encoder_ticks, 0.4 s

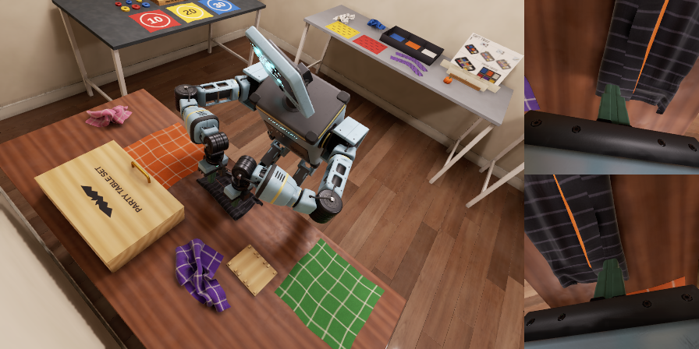R joints 125 24 -84 99 88 -96 -10, 522 -75 64, 6 0 -100, 99 -9 6, 0. L joints 123 23 -80 96 86 -98 -23, 536 73 65, 5 -1 -100, -99 9 -6, 0. Torso joints 277. Base. Camera 1048 412 1005, -58 -29 -76, -63 75 19
3473,2322,1097,3171,3049,959,1931,0,3446,2310,1135,3135,3026,938,1785,0,277,0,0,2048

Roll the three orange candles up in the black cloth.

3448,2307,1090,3116,3054,964,1892,0,3424,2295,1128,3082,3028,943,1746,0,277,0,0,2048
